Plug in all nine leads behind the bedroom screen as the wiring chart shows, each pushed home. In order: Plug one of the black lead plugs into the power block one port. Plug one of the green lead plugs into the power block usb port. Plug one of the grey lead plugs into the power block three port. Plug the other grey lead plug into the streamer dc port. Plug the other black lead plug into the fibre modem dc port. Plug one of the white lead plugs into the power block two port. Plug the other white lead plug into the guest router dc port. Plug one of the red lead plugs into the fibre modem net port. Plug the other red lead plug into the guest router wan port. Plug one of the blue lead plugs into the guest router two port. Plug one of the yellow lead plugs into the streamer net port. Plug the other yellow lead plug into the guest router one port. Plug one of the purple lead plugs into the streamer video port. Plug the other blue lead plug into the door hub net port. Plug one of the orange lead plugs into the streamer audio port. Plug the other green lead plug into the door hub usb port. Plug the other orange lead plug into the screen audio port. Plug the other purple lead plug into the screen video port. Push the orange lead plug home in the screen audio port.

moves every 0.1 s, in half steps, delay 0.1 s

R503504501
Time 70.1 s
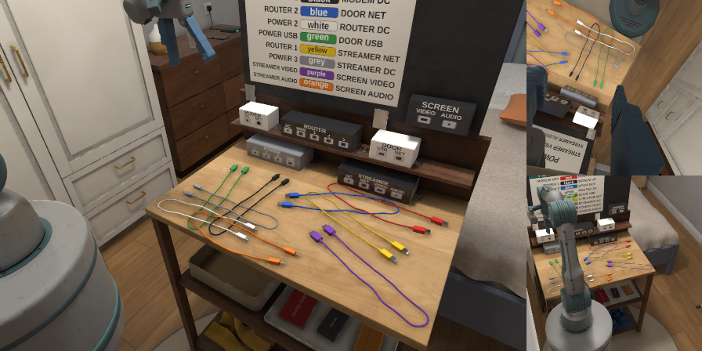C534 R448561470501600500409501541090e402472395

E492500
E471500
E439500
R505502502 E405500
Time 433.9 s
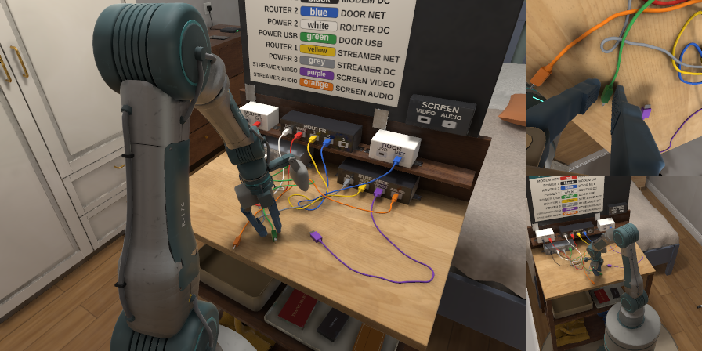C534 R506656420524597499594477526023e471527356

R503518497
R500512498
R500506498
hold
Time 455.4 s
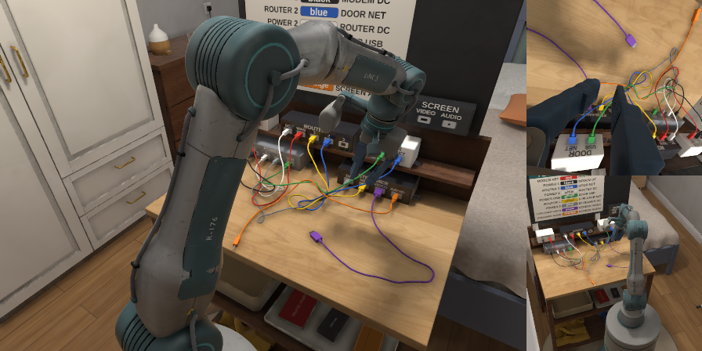C534 R554620423485597519418478553024e496532354

R452504436495500496500
R464504454
R477504472
hold
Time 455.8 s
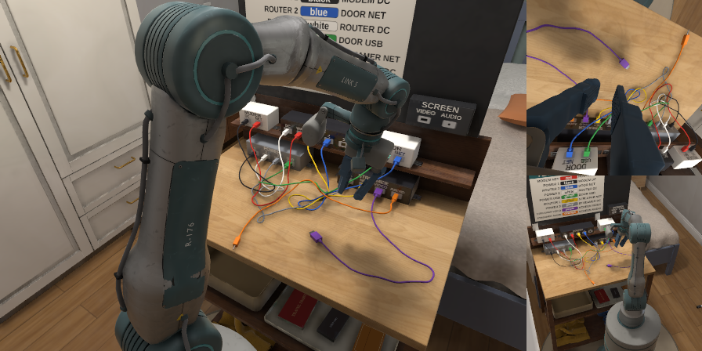C534 R545621411488598517418481553024e485526344

hold
hold
hold
B502496500
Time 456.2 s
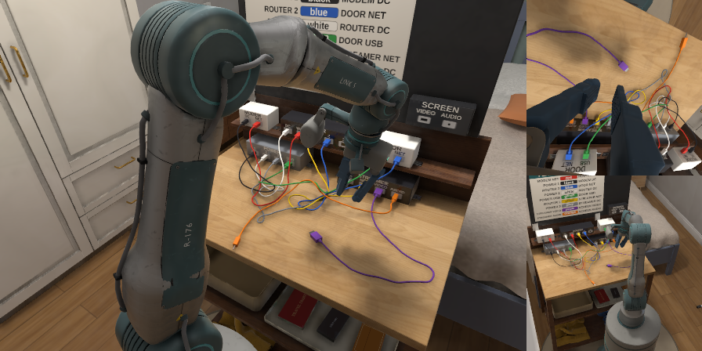C534 R545621411487598516418481553024e484526343

B507485500
B515471500
R505502497500500500500 B520461500
B521460500
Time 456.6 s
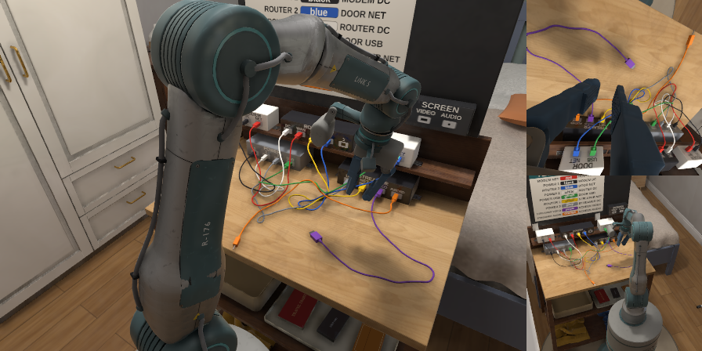C534 R553621411488598516418481553024e491526344

B517467500
R494500499 B511480499
hold
hold
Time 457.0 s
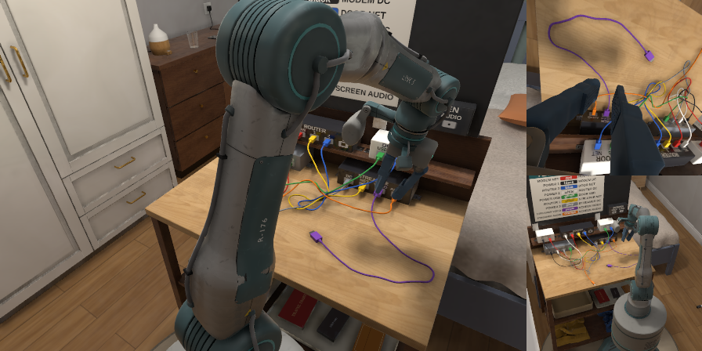C534 R567621411487598516418481553024e506526344

hold
hold
hold
hold
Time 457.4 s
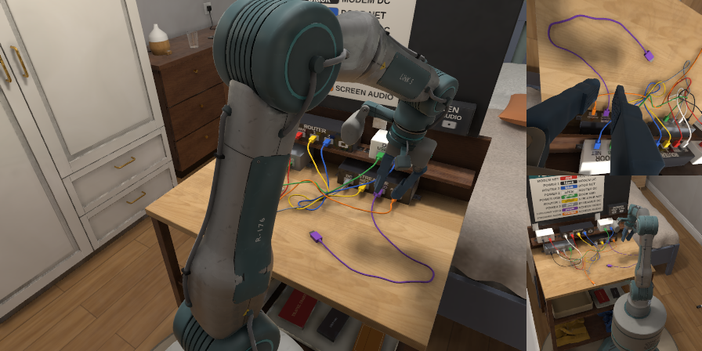C534 R567621412488598516418481553024e506526344

R494502499500498500496
R483504500500486500500
R468506499500472500500
R452506499501456502500
R441508500501446502500
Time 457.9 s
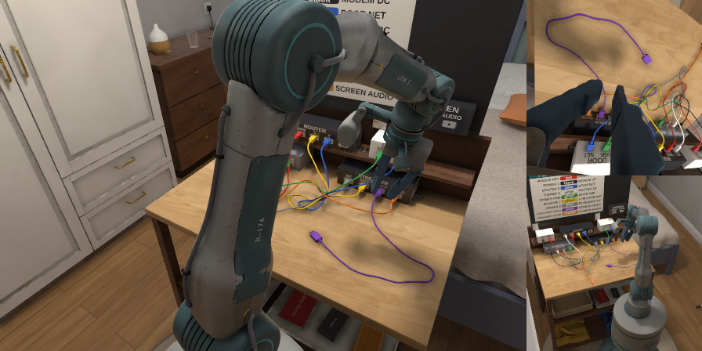C534 R564621412486598515413481545020e505526344

R436510499501440502500
R435512500501438502500
R435512499501438504500
R436510499500440504500
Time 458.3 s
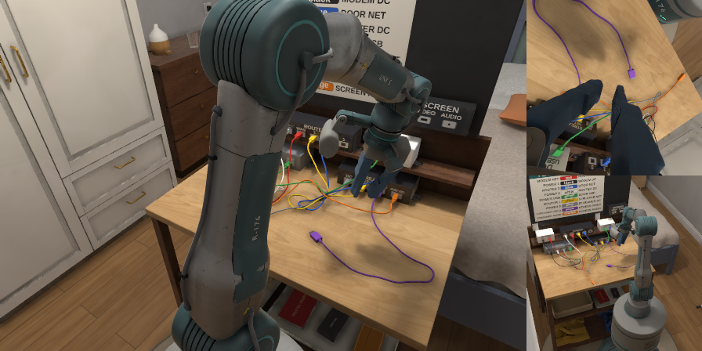C534 R552623412480598508402480506020e502525345

R436510498500440502500
R438510497500440502500
R436510498500438502500
R439510498499438504500
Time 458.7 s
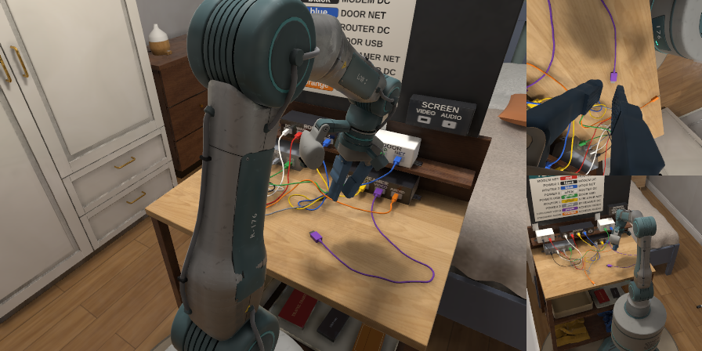C534 R539625412478597498409479464020e499525345

R438510498499440502500
R439512498499440502500
R439512499499440502500
R439512500497440503500
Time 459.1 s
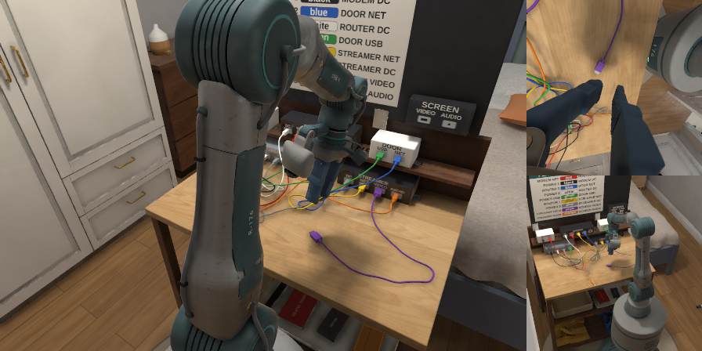C534 R526627412480597488434477429020e496524346

R440510498498440501500
R440510497499438503500
R441510497499438503500
R441512501498440501500
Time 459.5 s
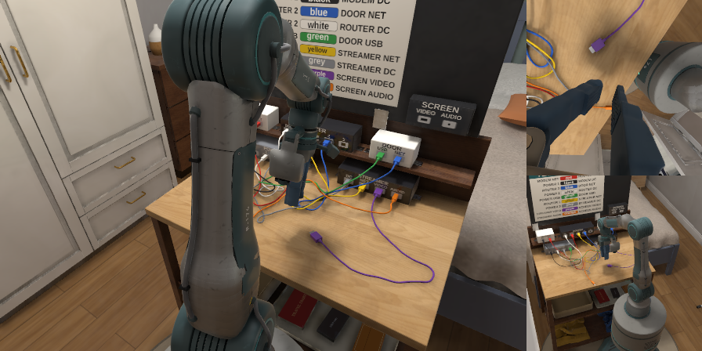C534 R514629412487597479471475408020e492524348

R443512500498440500500
R442512500498440500500
R444512500498440502500
R446514500500440502500
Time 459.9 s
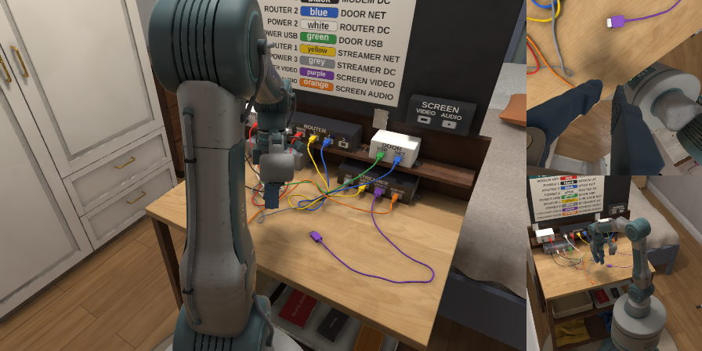C534 R502631413497596473513474404020e488524349

R451520501500440500500
R454526499500440500500
R460534501498440499500
R464540501500440500500
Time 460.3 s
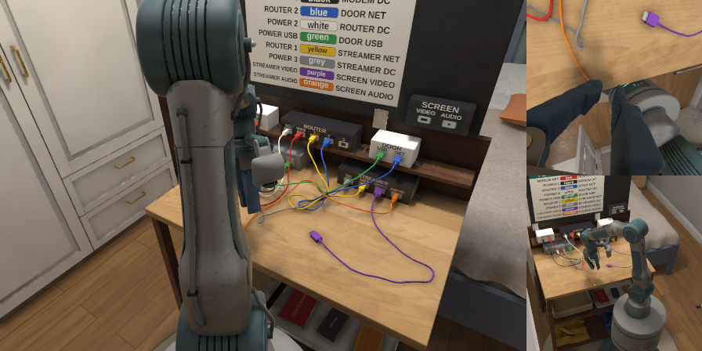C534 R491635413510596473552472419020e484525350

R469546501500440500500
R473548499500440500500
R477548501500446500500
R482542502500454500500
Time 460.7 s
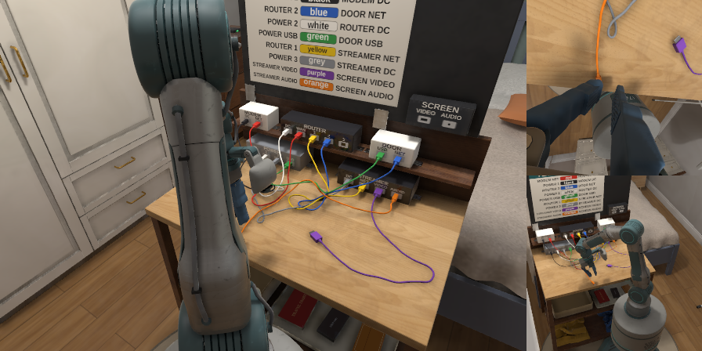C534 R484644414521595479581471450020e480525353

R488530499500468500500
R493518499502482499500
R497510497503492501500
R499504498501496502500
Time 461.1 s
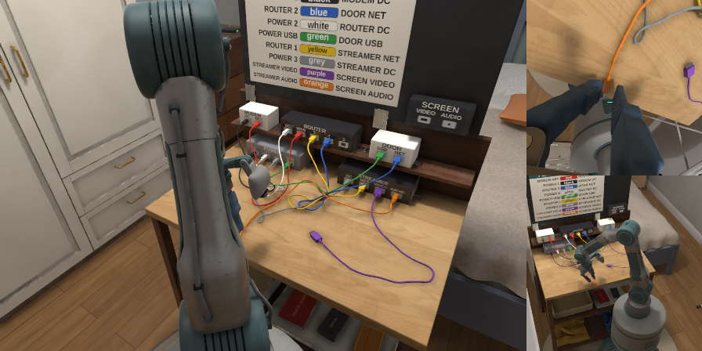C534 R481650414527595484591470472020e478526356

R501502497500498500500
hold
R499502498
hold
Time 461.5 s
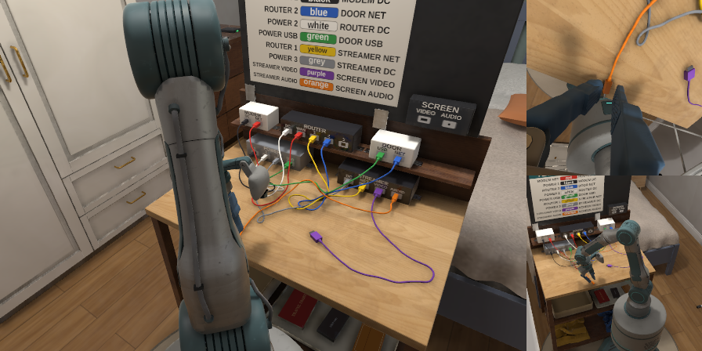C534 R481651414527595485592470474020e477526356

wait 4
R501502497
R506502498
hold
hold
hold
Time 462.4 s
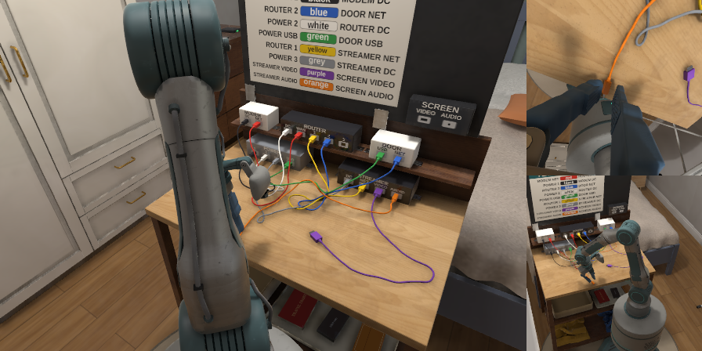C534 R481651415527595485592470473020e478526356

R505520496500498500500
R510536497499496498500
R510542499499496498500
R506536498499498498493
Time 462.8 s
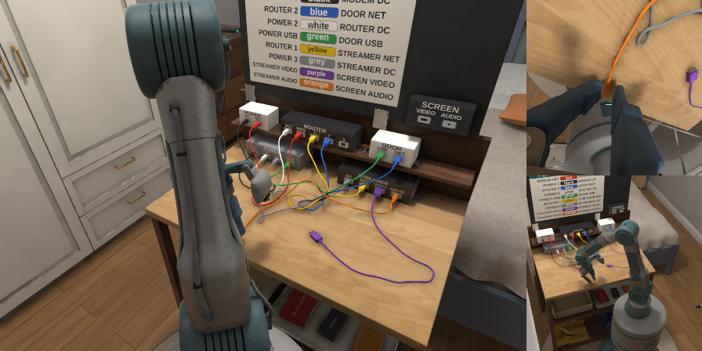C534 R482654414527595485592470475020e477527358

R505526496
R503518495
R503508497
hold
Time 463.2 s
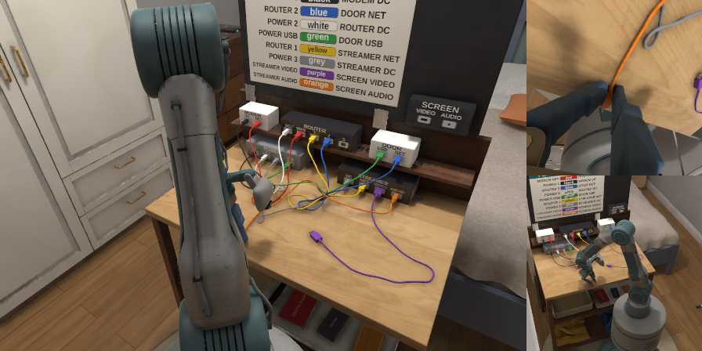C534 R483660414528595485592469476013e477529363

hold
R501504498501500502497
hold
R501504498500500500494
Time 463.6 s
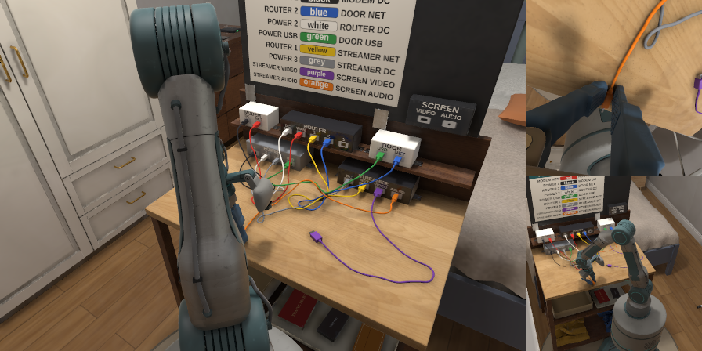C534 R483660414528595486592469475011e477529362

hold
hold
hold
R501500498
R501492498
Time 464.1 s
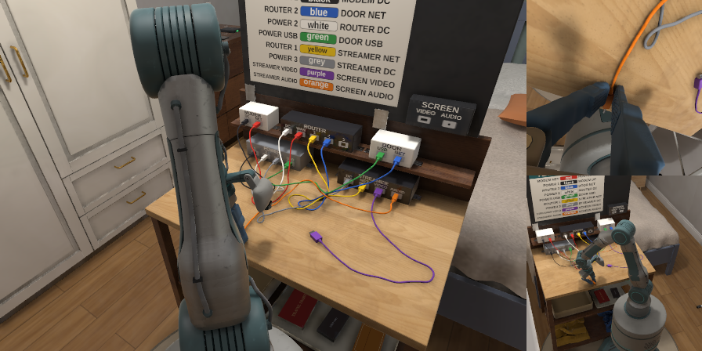C534 R483660414528595485592469475010e477529363

R501480498
R501470498
R501474498
R501486498
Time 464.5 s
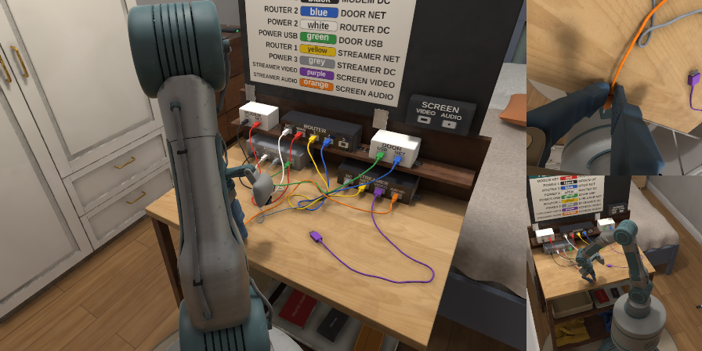C534 R483655414528595485592469475010e477528360

hold
hold
R510488499500512500500
R521470500500526500500
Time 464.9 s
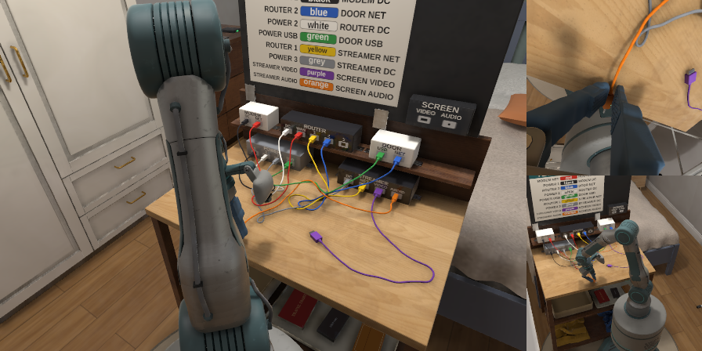C534 R484654414528595485592469475010e478527358

R535448503501542502500
R543436505501552502500
R549428505500558500500
R550426504500562500500
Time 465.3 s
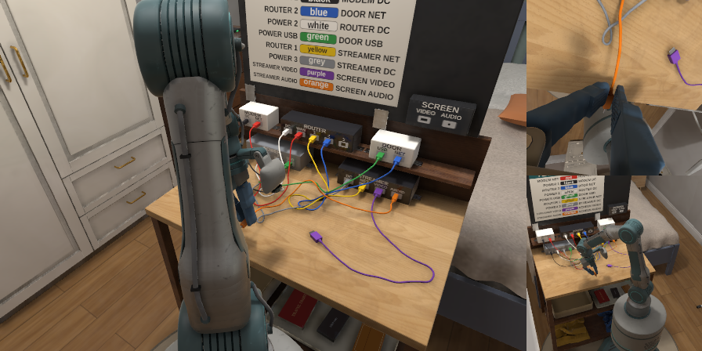C534 R491643415521595478580470448010e481526354

R549424505500562500500
R551426506499562501500
R551426508500562500500
R551426507500562500500
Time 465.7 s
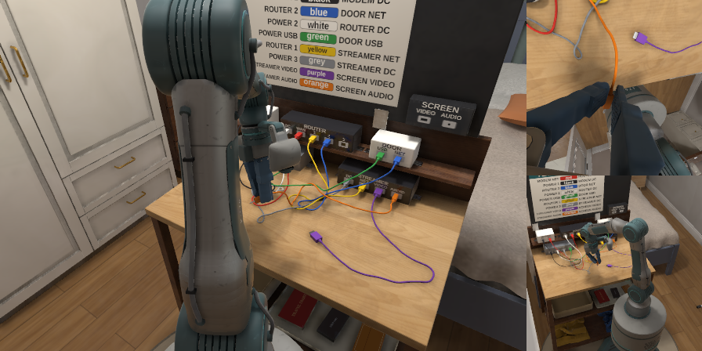C534 R501627417508596472550471418010e486525351

R553430506500562500500
R557438508498562499500
R563450511498562500500
R569460513500562500500
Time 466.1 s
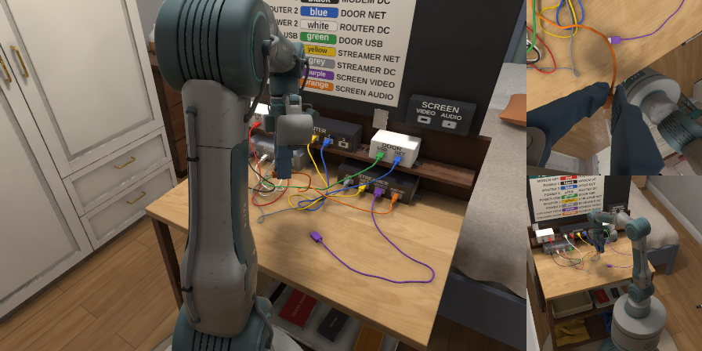C534 R513612418495596471509472405010e490525350

R578470513500562498500
R582478514500562498500
R585486517500562500500
R587490515502562499500
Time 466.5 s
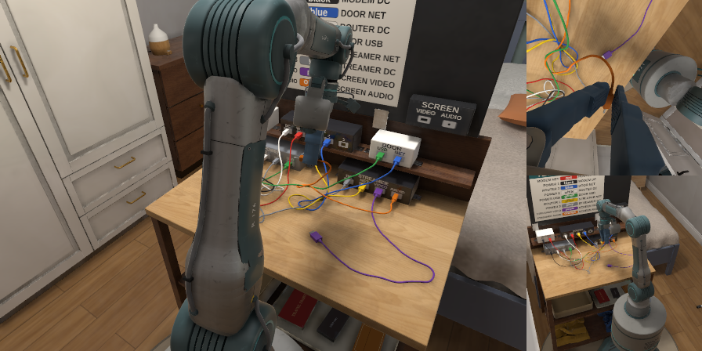C534 R529606422483596477467472410010e497526353

R589490516501562497500
R589490516501562497500
R589492517502562499500
R589492517501560499500
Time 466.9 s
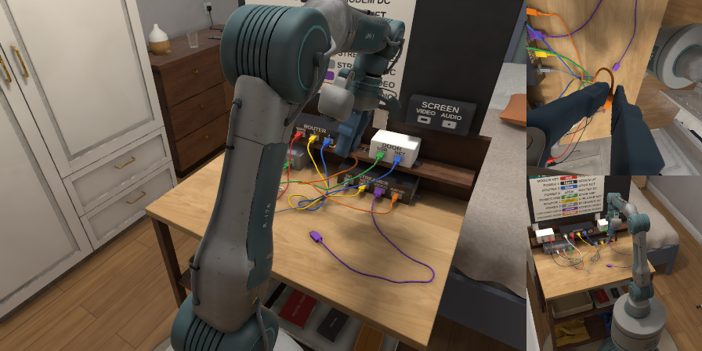C534 R547604425475596487431473433010e506529358

R590490516500560497500
R589490517499562497500
R590492516502562496500
R590490516501562496500
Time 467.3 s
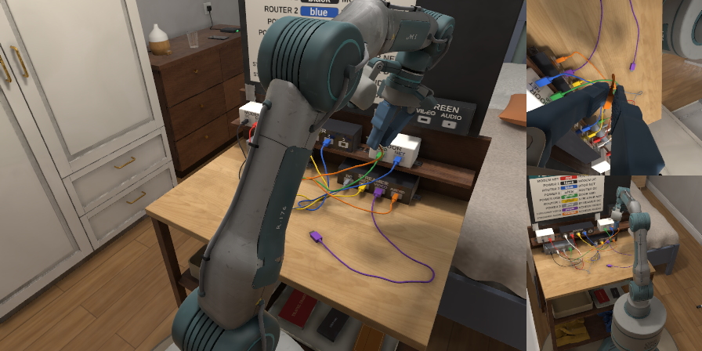C534 R566602429472596499408473470010e517534361

R591490516501562496500
R590490518500562498500
R590492517500560498500
R590492517500560498500
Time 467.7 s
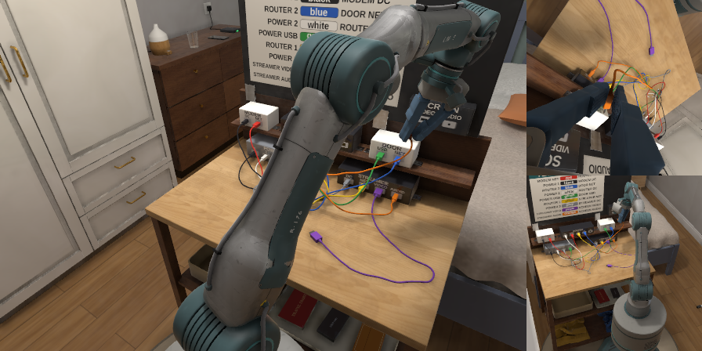C534 R586599432476596510404474513010e528540364

R585492517501558496500
R580496518501554496500
R561510523501538497500
R542526527501520497500
